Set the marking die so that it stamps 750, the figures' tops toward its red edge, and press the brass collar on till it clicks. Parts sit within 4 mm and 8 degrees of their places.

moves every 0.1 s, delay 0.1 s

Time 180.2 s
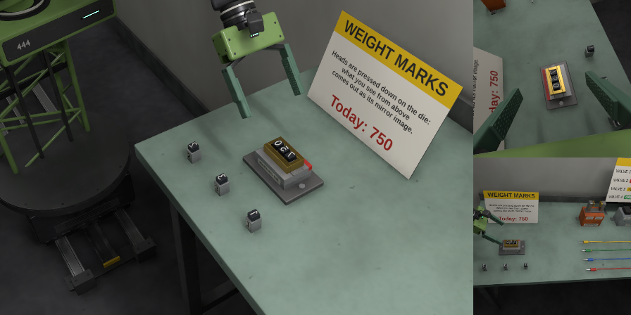C546 R516653432538574445417500444104e433516511

hold
hold
hold
hold
hold
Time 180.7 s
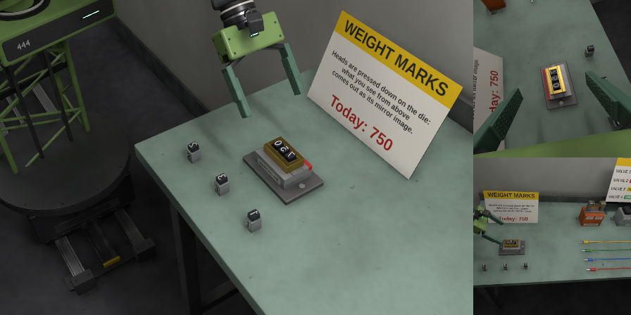C546 R515653432537574445417500444104e433516511

hold
hold
hold
hold
hold
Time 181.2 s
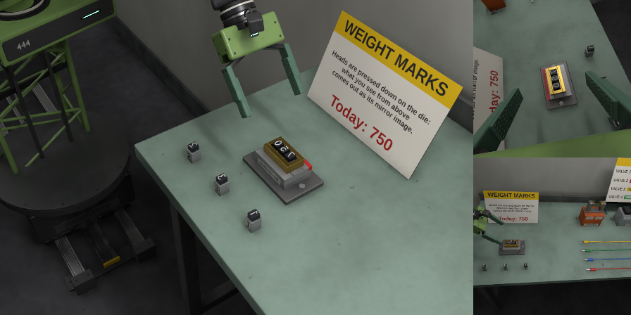C546 R515653432537574445417500444104e433516511

done
